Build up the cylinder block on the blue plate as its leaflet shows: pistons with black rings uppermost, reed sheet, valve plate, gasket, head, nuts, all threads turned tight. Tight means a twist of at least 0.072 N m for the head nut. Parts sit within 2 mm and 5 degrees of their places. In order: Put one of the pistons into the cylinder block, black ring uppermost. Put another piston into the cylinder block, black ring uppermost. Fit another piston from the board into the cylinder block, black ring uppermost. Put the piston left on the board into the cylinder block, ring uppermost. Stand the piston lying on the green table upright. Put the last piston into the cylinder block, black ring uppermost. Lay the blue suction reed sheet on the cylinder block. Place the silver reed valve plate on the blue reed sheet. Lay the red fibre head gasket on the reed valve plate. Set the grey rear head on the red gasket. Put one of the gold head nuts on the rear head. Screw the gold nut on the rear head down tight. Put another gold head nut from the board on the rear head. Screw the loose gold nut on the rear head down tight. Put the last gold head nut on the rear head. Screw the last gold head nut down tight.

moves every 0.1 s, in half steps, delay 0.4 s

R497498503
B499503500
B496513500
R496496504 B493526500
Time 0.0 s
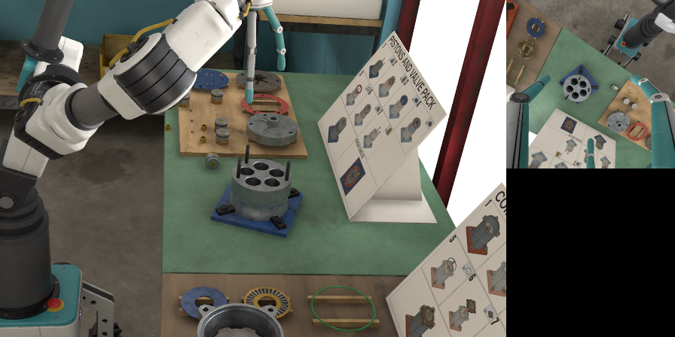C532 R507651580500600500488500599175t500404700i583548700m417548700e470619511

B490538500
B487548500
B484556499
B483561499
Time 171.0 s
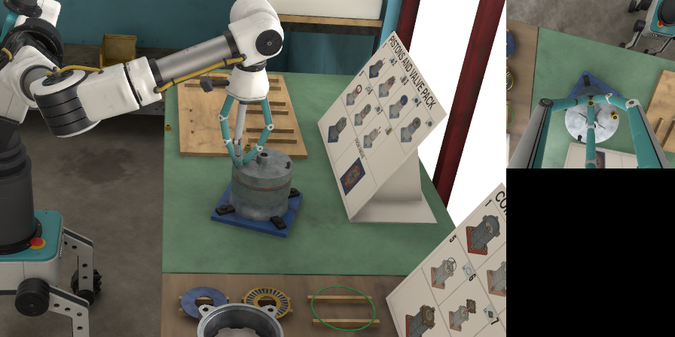C532 R509691568500600500550500587008t500490699i510505699m491506699e430651541

R497496503500374500500t500499500i501501500m499501500
R496496502500348500500t500499500i502501500m499501500
R497496500500340500500t500498500i502501500m499502500e501508499
R499498501500336500500t500498500i502501500m499502500
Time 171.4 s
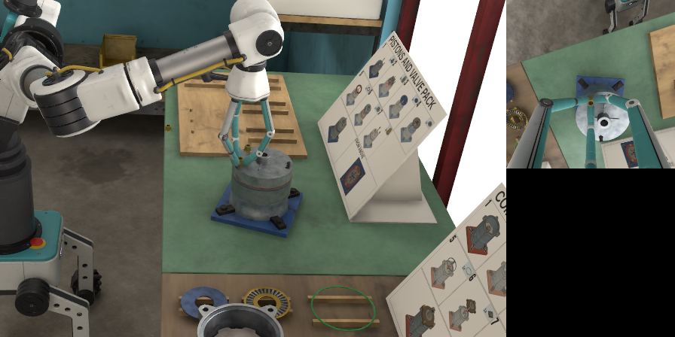C532 R509691568500600500558500581010t500488699i510506699m490505699e430650541

R499496501500334500500i501500500
R497496503500334500500t500499500i501500500m498501500e503506500
R497498503500334500500t500499500i501500500
R497498503501336499500t500499500e499502499
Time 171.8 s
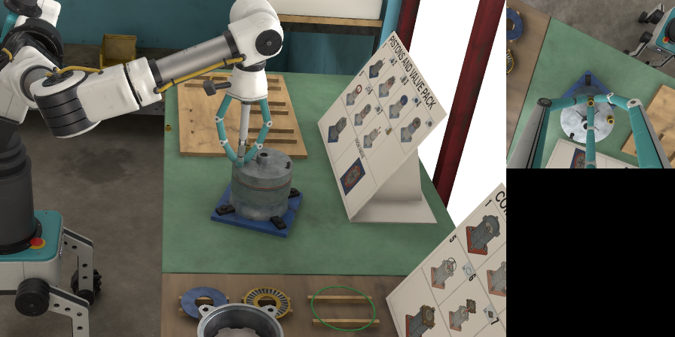C532 R509691568500600500469500595016t500486699i513508699m488508700e430651541

R499496501501334499500t500499500i501501500
R497496500501334499500
R497496500500334500500
R499498501500336500500e504504501
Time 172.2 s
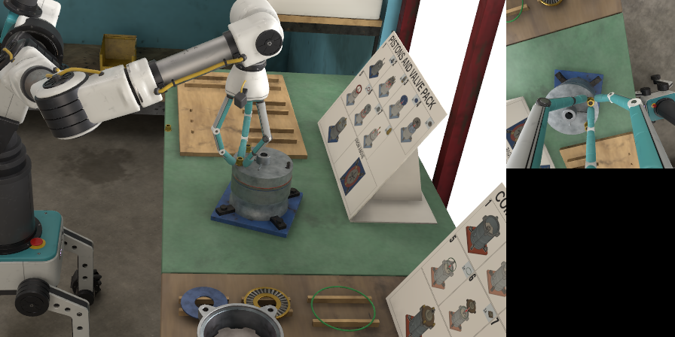C532 R509691568500600500407500536019t500485699i514508699m486509700e431652541

R497498503500336500500
R497496503500334500500
R497496503500334500500
R496498502500334500500e504502501
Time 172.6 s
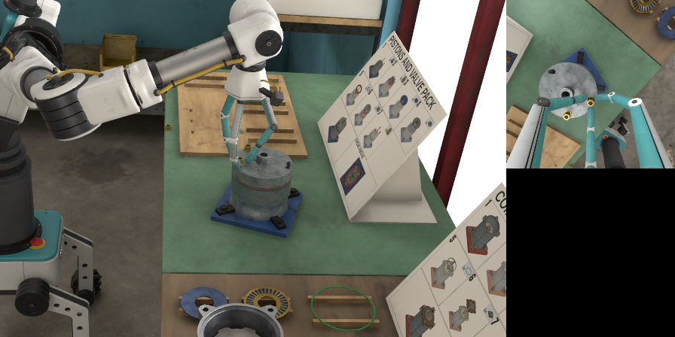C532 R509691568500600500409500460020t500484699i514508699m486509700e431652541

R496498502501334499500
R496496502501334499500
R497496503501334499500
R499498501500334500500t500502500i498499500m502498500e501500501
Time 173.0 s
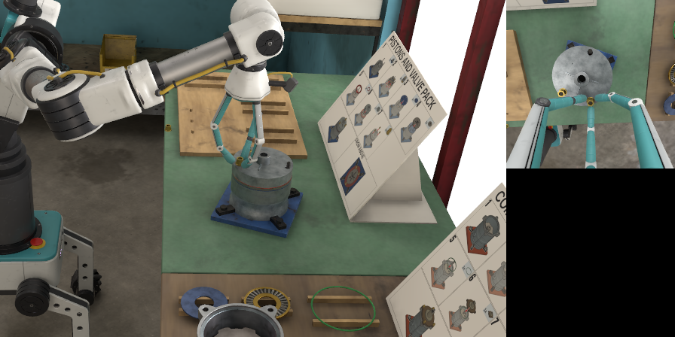C532 R509691568499600500474500404020t500484699i514508699m486509700e431653541

R499498501500336500500t500504500i496498500m504497500
R499496501500344500500t500504500i496498500m504497500
R497496503500384500500t500505500i496498500m505497500
Rt500499500i496497500m501500500
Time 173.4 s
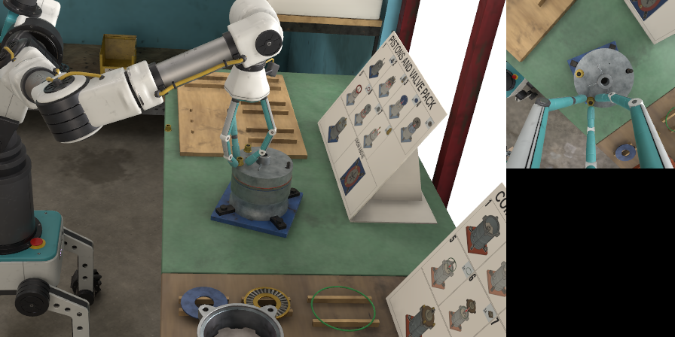C532 R509691568500600500558500419019t500484699i514508699m487508700e431653541

R497496503500470500500t500503499i496498498m504498498
Rt500507497i492495496m509495496
Rt500508497i491494495m511494495
Ri491494496m510495496
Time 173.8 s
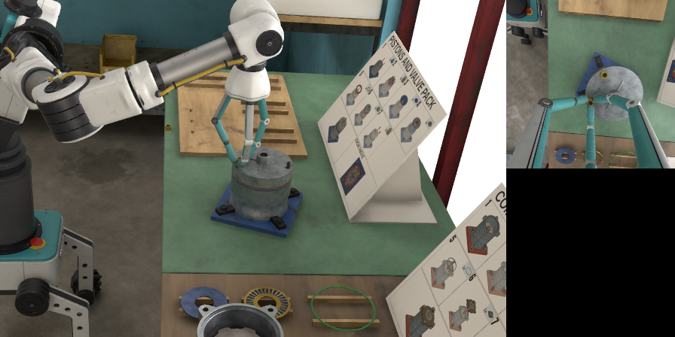C532 R509690568500600500597500475011t500488700i510506700m490506700e431653541

R497496503500508500500
R497496503500550500500
R497496503500596500500
R499496501500634500500e497496500
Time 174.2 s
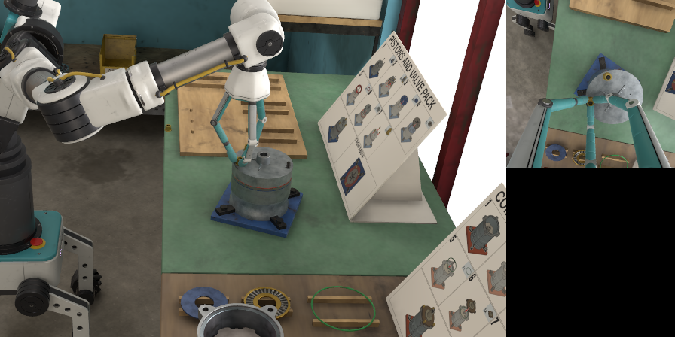C532 R509691568500600500598500479009t500489699i509506699m491505699e432653541

R499496501499652499500
R497496503499660499500t500507498i490495496m510493496
R497496503500664500500t500509497i488495496m512493495
R497496503500664500500t500510496i487494495m513492494e501498501
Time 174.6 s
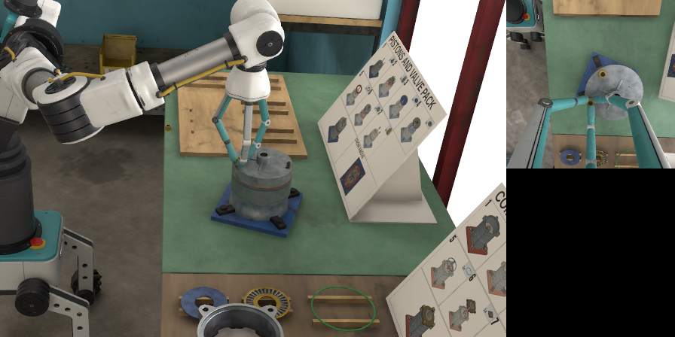C532 R509691568499600500583501444009t500489699i509505699m491506699e432654541

R499496501500664500500t500510497i488493495
R497496503500664500500t500509497m514492494
R497496500500664500500e501496501
R496496502500664500500
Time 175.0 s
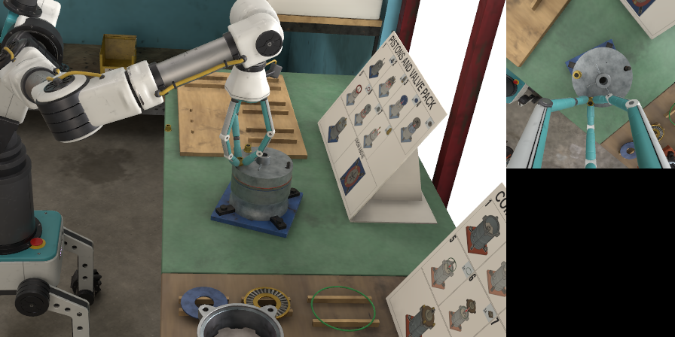C532 R509691568500600501500501400008t500489698i509506699m491505699e431653541

R497496503500664500500
R497496503499664499500
R499496501499664499500e501496501
R499496501499664501500
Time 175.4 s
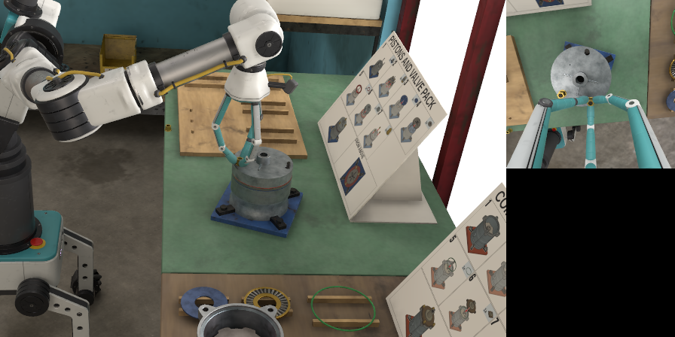C532 R509691568500600501423500436008t500489698i509506699m491505699e431652541

R499496501500664500500
R499496501500664500500e503496503
R499496501500664500500
R497496503500664500500
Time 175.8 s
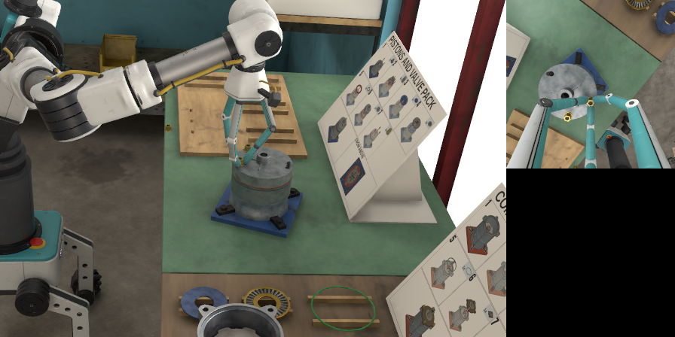C532 R509691568500600500400500508008t500489698i509506699m491506699e430652541

R499496501500664500500e499494501
R496496502500664500500
R497496503500664500500
R497496503500664500500
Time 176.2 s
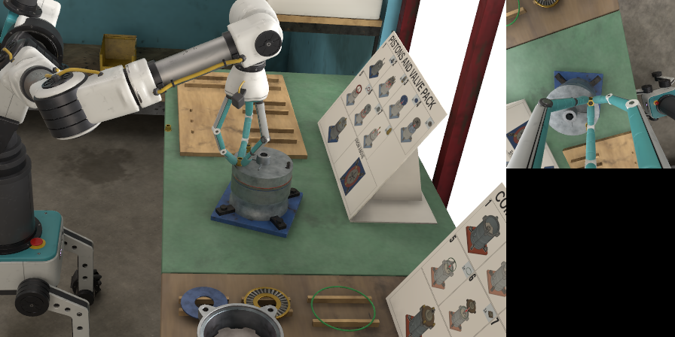C532 R509691568500600500452500588008t500490698i509506699m491506699e430652541

R499496501499658501500e503498503
R499496501499628501500
R496496502500584500500t500507498i490495496m510494496
R496496502500504500500t500502499i496498499m503498499
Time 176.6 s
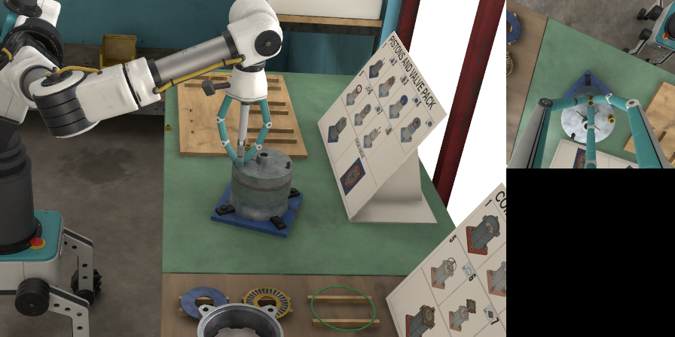C532 R509691568500600500537500593008t500489698i509506699m492506699e430651541

R496496502500428500500t500499500i501500500m499500500e500500500
R497496503500372500500i501500500m499501500
R497496503500346500500t500498500i502500500m499501500
R497496503500336500500t500498500i502501500m499501500
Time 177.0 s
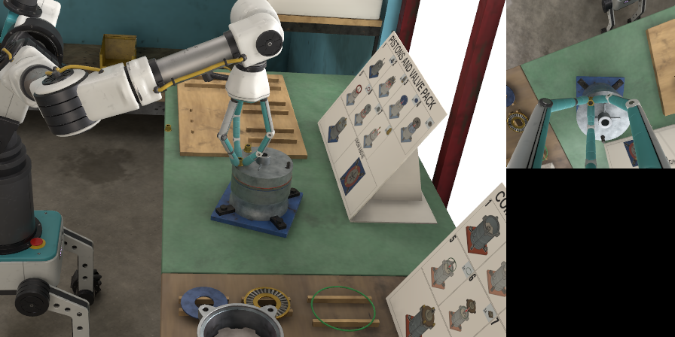C532 R509691568500600500572500570009t500489699i510506699m491506699e430651541

R499498501500334500500t500498500e503506500
R499496501500332500500
R497498500500332500500i501500500m498501500
R497496503500332500500t500499500e503506500
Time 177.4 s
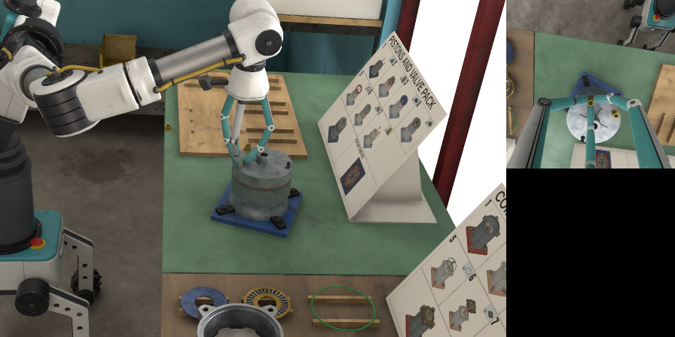C532 R509691568500600500496500600015t500486699i512507699m488507700e430651541

R496498502500334500500i501500500m498501500
R497496503501334499500t500499501e500500500
R499496501501332499500
R499496501500332500500
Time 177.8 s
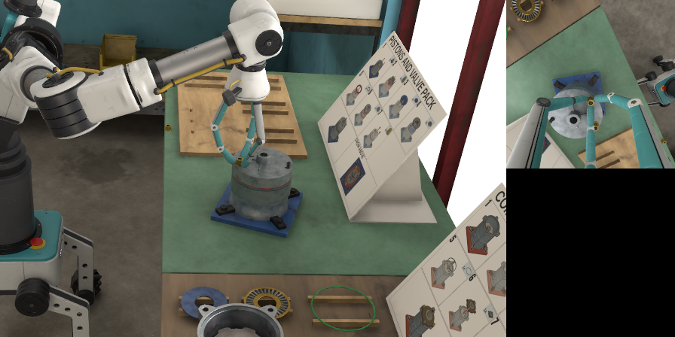C532 R509691568500600500419500559018t500485699i513508699m487508700e431652541

R499496501500332500500
R497498503500332500500e503506500
R496498502500332500500
R496498502501332499500
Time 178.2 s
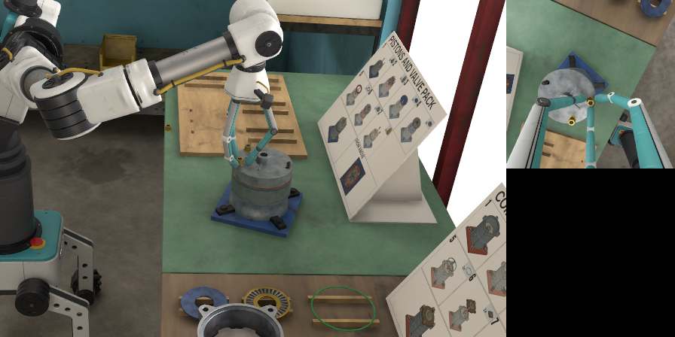C532 R509691568500600500401500484019t500484700i514508699m486508700e431652541

R496496502501332499500e503504500
R499498501500332500500
R499496501500332500500
R497496503500332500500
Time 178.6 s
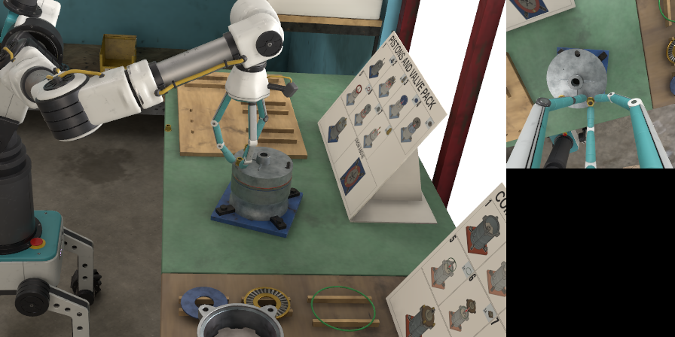C532 R509691568500600500461500408019t500484700i514508699m486508700e431653541

R497496503500334500500t500504500i498499500m502498500e504504501
R496498502500334500500t500506500i496498500m504497500
R497496503500342500500t500506500m504498500
R499496501500382500500t500501499i496498500m505498500
